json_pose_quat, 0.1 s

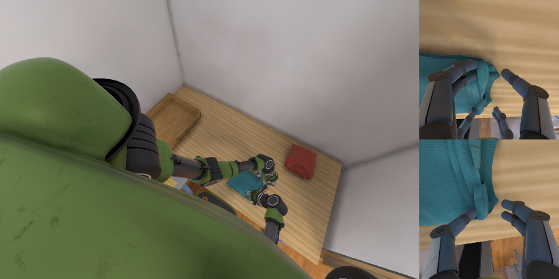R 296 -155 38, 7 -6 -100, -5 -100 6, 42, tips 0 -30 145, 12 29 147, -12 29 146. L 429 -162 38, -5 -5 -100, -5 -100 6, 43, tips 0 30 145, 12 -29 146, -12 -30 146. Base. Camera 85 33 991, 38 25 -89, 55 -84 0
{"right": {"position": [0.296, -0.155, 0.038], "rotation": [0.030, 0.999, -0.026, 0.034], "gripper": 0.042, "thumb": [0.000, -0.030, 0.145], "index": [0.012, 0.029, 0.147], "middle": [-0.012, 0.029, 0.146]}, "left": {"position": [0.429, -0.162, 0.038], "rotation": [0.027, 0.999, -0.028, -0.025], "gripper": 0.043, "thumb": [0.000, 0.030, 0.145], "index": [0.012, -0.029, 0.146], "middle": [-0.012, -0.030, 0.146]}, "base": [0.000, 0.000, 0.000]}

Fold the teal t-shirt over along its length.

{"right": {"position": [0.295, -0.164, 0.037], "rotation": [0.043, 0.998, -0.026, 0.034], "thumb": [0.000, -0.031, 0.145], "index": [0.012, 0.030, 0.147]}, "left": {"position": [0.428, -0.170, 0.037], "rotation": [0.040, 0.998, -0.028, -0.025], "gripper": 0.042, "thumb": [0.000, 0.031, 0.145], "middle": [-0.012, -0.029, 0.146]}}
